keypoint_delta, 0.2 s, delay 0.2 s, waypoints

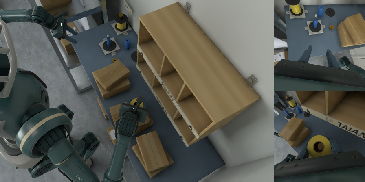R 24 872 366, 19 68 71, 97 -1 -26, 58. L -313 898 761, 57 82 6, 11 0 -99, 49. Base. Camera 1053, 2 90 44, 100 -2 0

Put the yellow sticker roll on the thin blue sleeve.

R457472625453515467439517513 L498501499503497501503497501 B500500500
